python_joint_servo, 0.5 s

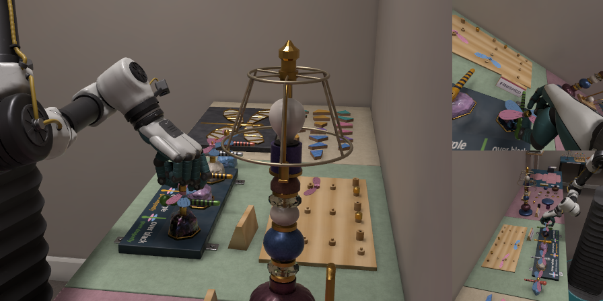R joints -34 23 127 -18 -99 100, 186 -405 97, -1 0 -100, 0 -100 0, 10, tips 17 29 107, 18 64 108, 7 44 72, -10 39 62, -21 39 58. Torso joints 418. Base. Camera -776 -941 526, 86 40 -30, 42 -91 0
arm.servo_j([-0.591, 0.403, 2.216, -0.306, -1.725, 1.748])
arm.gripper.move(0.010)
arm.move_thumb(0.017, 0.029, 0.107)
arm.move_index(0.018, 0.064, 0.108)
arm.move_middle(0.007, 0.044, 0.072)
arm.move_ring(-0.010, 0.039, 0.062)
arm.move_little(-0.021, 0.039, 0.058)
torso.move(0.418)
base.move(0.000, 0.000, 0.000)

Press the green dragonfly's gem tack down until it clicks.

arm.servo_j([-0.596, 0.421, 2.244, -0.292, -1.751, 1.753])
arm.move_thumb(0.018, 0.029, 0.106)
arm.move_middle(0.007, 0.043, 0.073)
arm.move_ring(-0.010, 0.040, 0.066)
arm.move_little(-0.021, 0.039, 0.059)
